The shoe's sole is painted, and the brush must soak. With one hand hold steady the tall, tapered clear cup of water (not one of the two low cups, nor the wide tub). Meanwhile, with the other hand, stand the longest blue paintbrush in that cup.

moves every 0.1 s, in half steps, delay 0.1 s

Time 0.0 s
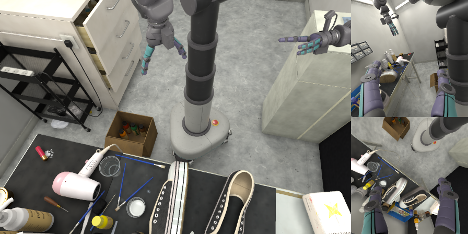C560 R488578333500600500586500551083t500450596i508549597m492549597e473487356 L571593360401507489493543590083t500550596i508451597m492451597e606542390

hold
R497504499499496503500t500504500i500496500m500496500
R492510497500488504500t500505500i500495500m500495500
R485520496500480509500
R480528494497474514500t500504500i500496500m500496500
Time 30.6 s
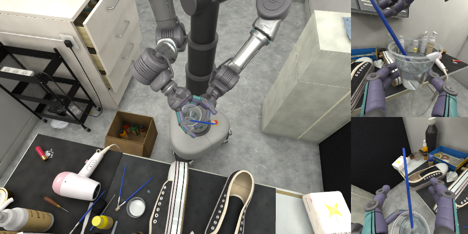C560 R508600307567549444430518431071t500458598i508542599m492540599e490600380 L503622319437515424423500563039t500530596i508479597m492482597e559578381

Rt500495499m500507499
Rt500497499m500504499
Ri500501500
R494494507t500504500i500497500m500497500
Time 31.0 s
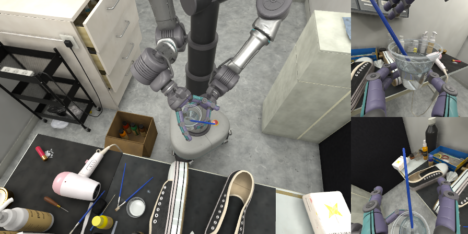C560 R508600307567549444430518431083t500451596i508548597m492549597e490600380 L503622319437515424423500563039t500530596i508479597m492482597e559578381

R481486517t500505500i500495500m500496500
R469490529499498503500t500505500m500496500
R463506540498492510500t500504500i500496500m500496500
R461524550496488517500t500504500i500496500m500496500
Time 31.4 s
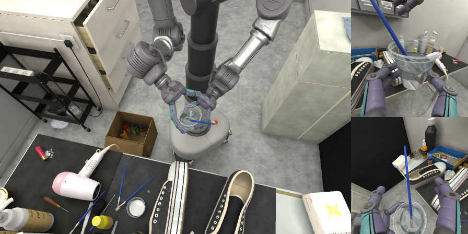C560 R504598311567550445430517431077t500456596i508544597m492544597e488601382 L503622319437515424423500563039t500530596i508479597m492482597e559578381

R460536554494488522500i500496500
R467542549492488521500i500499500
R477542538495488518500t500503501i500497500m500497500
R495540518497492512500t500499500i500500499m500500499
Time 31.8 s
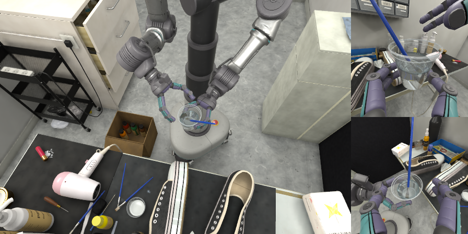C560 R497605320564557448434505425070t500459596i508540597m492541597e482600393 L503622319437515424423500563039t500530596i508479597m492482597e559578381

R515534494499496507500t500499500i500500499m500501500
R524528481t500505500i500496500m500497500
R524522481t500500499i500499500m500499500
R519516488t500502500i500497501m500498500
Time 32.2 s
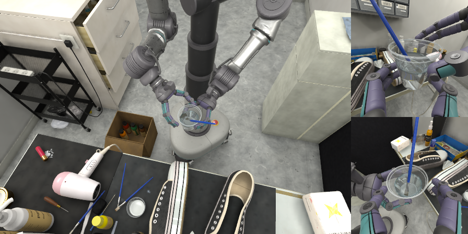C560 R499613320562560450437500422067t500461597i508538597m492540597e483599395 L503622319437515424423500563039t500530596i508479597m492482597e559578381

R511510491t500498499i500502500m500501499
R508506494t500499500m500501500
hold
Ri500501500
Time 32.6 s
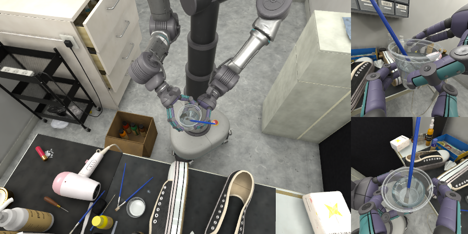C560 R501615318562560450437500422068t500460596i508539597m492539597e485600394 L503622319437515424423500563039t500530596i508479597m492482597e559578381

hold
Rt500504500i500496500m500497500
Rt500505500i500495500m500496500
Rm500496500
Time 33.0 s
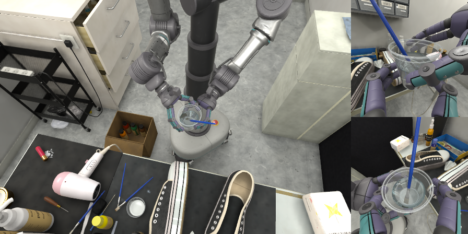C560 R501615318562560450437500422066t500461596i508538597m492539597e485600394 L503622319437515424423500563039t500530596i508479597m492482597e559578381

Rt500503500i500495500m500496500
Ri500495500m500496500
Ri500495500m500496500
R500500500t500502500i500495500m500496500
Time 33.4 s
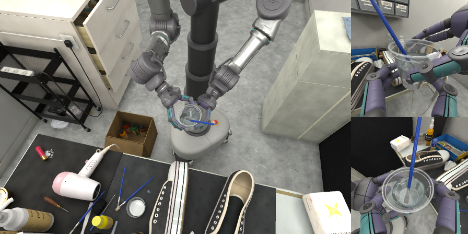C560 R501615318562560450437500422057t500465596i508532597m492534597e485600394 L503622319437515424423500563039t500530596i508479597m492482597e559578381

Rt500503500i500495500m500496500
Rt500501500i500495500m500495500
Rt500499500i500499500
Ri500501500m500495500
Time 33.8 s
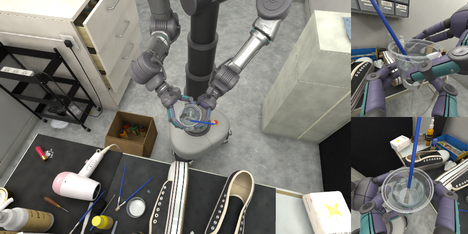C560 R501615318562560450437500422053t500465596i508530597m492530597e485600394 L503622319437515424423500563039t500530596i508479597m492482597e559578381

Ri500501500m500495500
Rt500504500i500499500m500499500
Rt500509500i500495500m500497500
Rt500512500i500493500m500494500
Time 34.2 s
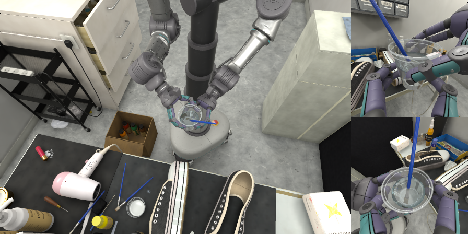C560 R501615318562560450437500422053t500464596i508530597m492528597e485600394 L503622319437515424423500563039t500530596i508479597m492482597e559578381

Rm500493499
Ri500493499
hold
Rt500510499i500493499m500493499
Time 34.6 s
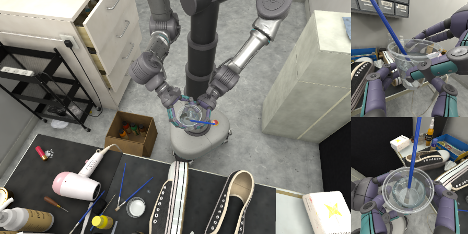C560 R501615318562560450437500422050t500467596i508529597m492528597e485600394 L503622319437515424423500563039t500531596i508478597m492482597e559578381

hold
hold
hold
Rt500510500i500492500m500492500
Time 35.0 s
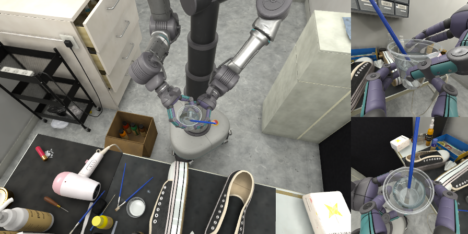C560 R501615318562560450437500422049t500468596i508528596m492528597e485600394 L503622319437515424423500564039t500531596i508478597m492482597e559578381

hold
Lt500491499
Lt500494500i500502500m500502500
Lt500501500i500493500m500491500
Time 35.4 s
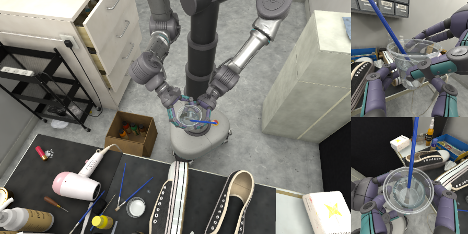C560 R501615318562560450437500422049t500468596i508528597m492527597e485600394 L503622319437515424423500563040t500531596i508478597m492482597e559578381

Lt500506500i500486500m500483500
Lt500507499i500485499m500482499
Lt500507499
Lt500503500i500495500
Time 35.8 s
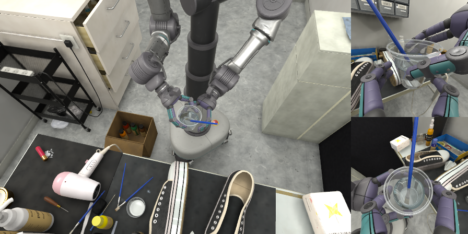C560 R501615318562560450437500422047t500468596i508528597m492527597e485600394 L503622319437515424423500563059t500536596i508466597m492467597e559578381

Lm500498500
hold
hold
hold
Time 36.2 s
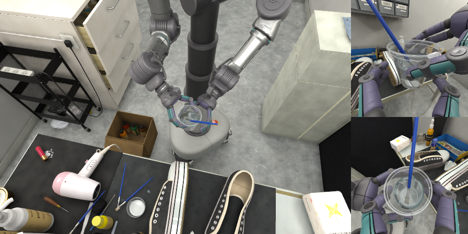C560 R501615318562560450437500422047t500469596i508527597m492527597e485600394 L503622319437515424423500563064t500538596i508463597m492463597e559578381

hold
hold
hold
hold
L507498510
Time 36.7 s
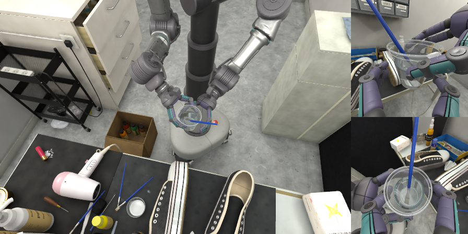C560 R501615318562560450437500422047t500469596i508527597m492527597e485600394 L503622319437515424423500563064t500538596i508463597m492463597e559578381

L515496520
R493502499500504500500 L526494530
R485506496500508500500 L532494538
R478512494500510500500 L540490546
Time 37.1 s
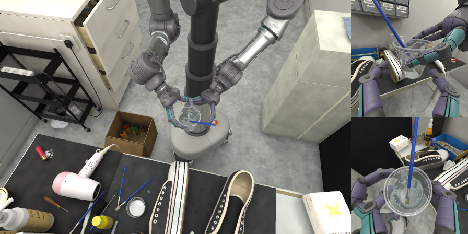C560 R500616318561560448436500423047t500469596i508527597m492527597e485600394 L507621324437515424423500563064t500538596i508463597m492463597e566578381

R471516493500514500500e485498506 L542488552
R464518492500518500500e474498509 L539490549
R458520490500520500500e480498509 L533492540
R456522489500522500500e493500503 L523494527
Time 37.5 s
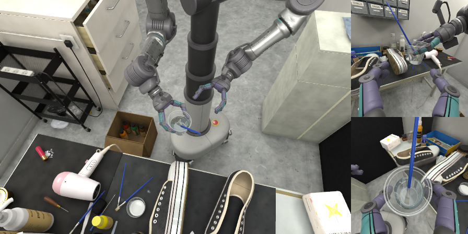C560 R494619316555560442428500431047t500469596i508527597m492527597e482599395 L516619334437515423423500563064t500538596i508463597m492463597e579576384

R455524487500524500500 L514496518
R455524487500524500500
R453524488500524500500 L502500504
R453524488500524500500
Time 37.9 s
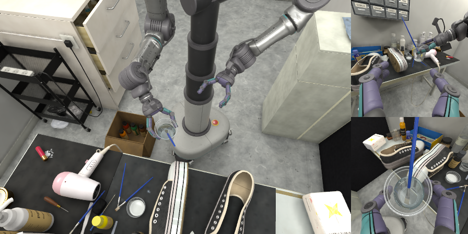C560 R484625313545560433417500444047t500469596i508527597m492527597e481599395 L518618337437515423423500563064t500538596i508463597m492463597e584575385

R453524488500524500500
R456522489500524500500
R456522489500522500500
R453524488500522500500
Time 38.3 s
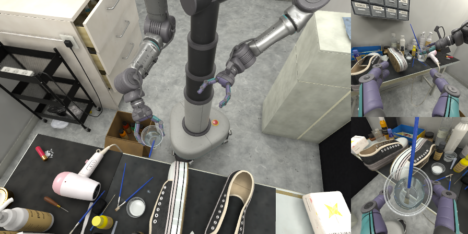C560 R474630311532560427408500460047t500469596i508527597m492527597e481600393 L518619337437515424423500563064t500538596i508463597m492463597e584575385

R453524488500524500500
R455524487500524500500
R455524487498524501500
R453524488500522500500
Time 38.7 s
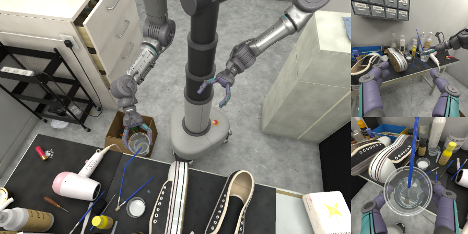C560 R464635308519560422403500476047t500469596i508527597m492527597e481600390 L518619337437515424423500563064t500538596i508463597m492463597e584575385

R455524487500522500500
R455524487500524500500
R455524487501524502500
R456524489501524502500
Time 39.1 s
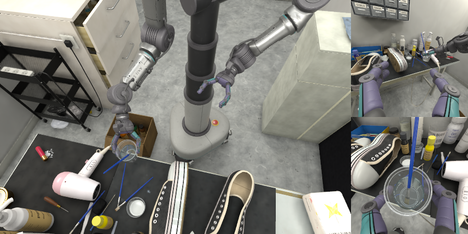C560 R454641305506559420400500493047t500469596i508527597m492527597e480601385 L518619337437515424423500563064t500538596i508463597m492463597e584575385

R455522487500524500500
R458522488500522500500
R460524489500520500500
R465524489500518500500
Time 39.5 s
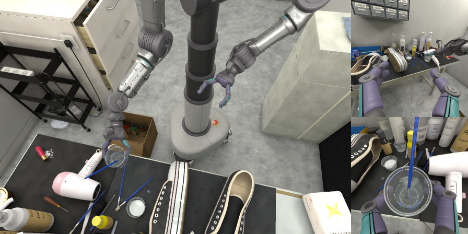C560 R444646302492560420400500510047t500469596i508527597m492527597e478601379 L518619337437515424423500563064t500538596i508463597m492463597e584575385

R472524490500514500500
R479526492500510500500
R483526492500508500500
R491524493
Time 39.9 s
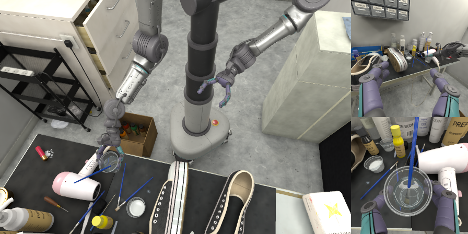C560 R438651300485560421402500519047t500469596i508527597m492527597e475600374 L518619337437515424423500563064t500538596i508463597m492463597e584575385

R495522493500502500500
R497518497
R497514499
R500508500
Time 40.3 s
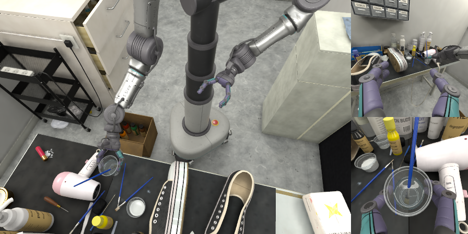C560 R437656299483560421402500521047t500469596i508527597m492527597e471599370 L518619337437515424423500563064t500538596i508463597m492463597e584575385

hold
hold
Rt500510499m500493499
Rt500506500i500497500m500497500
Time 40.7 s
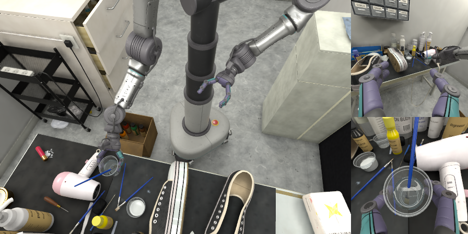C560 R437656299483559421402500521047t500469596i508527597m492526597e470599370 L518619337437515424423500563064t500538596i508463597m492463597e584575385

Rt500497500i500505500m500506500
Rt500491500i500512500m500512500
Rt500490500i500513500m500513500
Ri500509499m500510499
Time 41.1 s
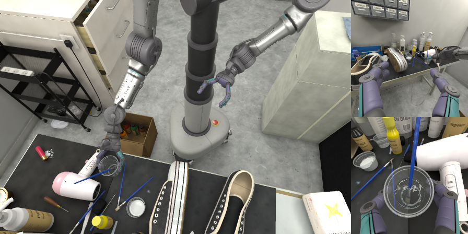C560 R437656299483560421402500521058t500464596i508534597m492533598e470599370 L518619337437515424423500563064t500538596i508463597m492463597e584575385

Ri500504499m500505499
R500500500t500499500
hold
hold
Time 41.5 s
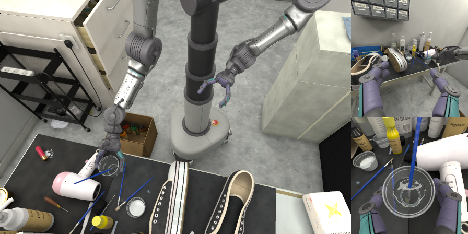C560 R437657299483560421402500521070t500459596i508540596m492540597e470599370 L518619337437515424423500563064t500538596i508463597m492463597e584575385

hold
hold
hold
hold
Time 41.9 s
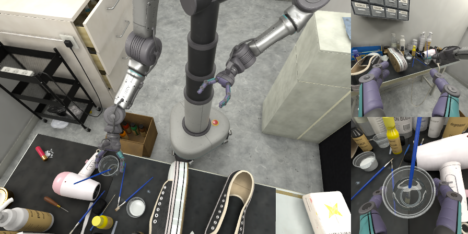C560 R437657298483560421402500521070t500459596i508540596m492541597e470599370 L518619337437515424423500563064t500538596i508463597m492463597e584575385

R501498502t500499500i500501500
R501494508t500497500i500503500m500503500
R503486518
R506476528e519508544
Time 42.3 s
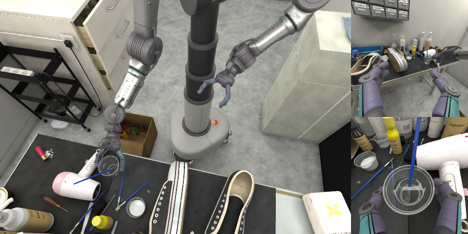C560 R437656300483560421402500521073t500457596i508542596m492542597e471599371 L518619337437515424423500563064t500538596i508463597m492463597e584575385

R509470540
R511460552
R514452562
R513454560
